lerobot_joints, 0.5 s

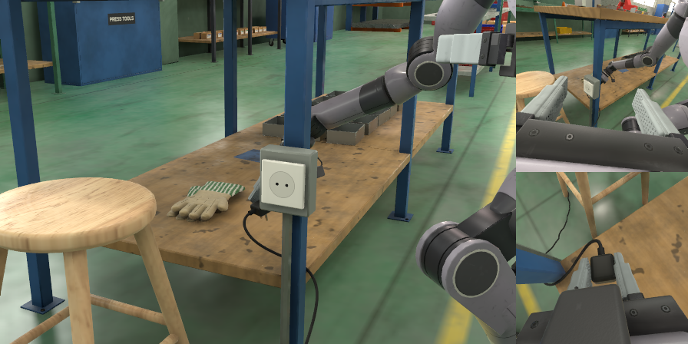R joints 3 28 31 43 73 -56 -93, 377 -538 365, 63 23 -74, 34 -94 0, 35. L joints 3 22 -12 119 -80 71 -67, 334 56 733, 1 -100 -9, -99 0 -11, 94. Torso joints 141. Camera 782 579 794, -32 -90 -29, -94 33 1
{"right_j1.pos": 3.1, "right_j2.pos": 27.7, "right_j3.pos": 31.4, "right_j4.pos": 43.4, "right_j5.pos": 72.7, "right_j6.pos": -55.8, "right_j7.pos": -92.5, "right_grip.pos": 37, "left_j1.pos": 2.6, "left_j2.pos": 22.3, "left_j3.pos": -12.0, "left_j4.pos": 119.4, "left_j5.pos": -80.2, "left_j6.pos": 71.2, "left_j7.pos": -67.5, "left_grip.pos": 100, "t1.pos": 141.4}

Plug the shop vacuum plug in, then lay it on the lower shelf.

{"right_j1.pos": 2.8, "right_j2.pos": 27.6, "right_j3.pos": 31.5, "right_j4.pos": 43.9, "right_j5.pos": 72.7, "right_j6.pos": -55.7, "right_j7.pos": -92.4, "right_grip.pos": 27, "left_j1.pos": 2.6, "left_j2.pos": 22.3, "left_j3.pos": -12.0, "left_j4.pos": 119.4, "left_j5.pos": -80.2, "left_j6.pos": 71.2, "left_j7.pos": -67.5, "left_grip.pos": 100, "t1.pos": 141.5}
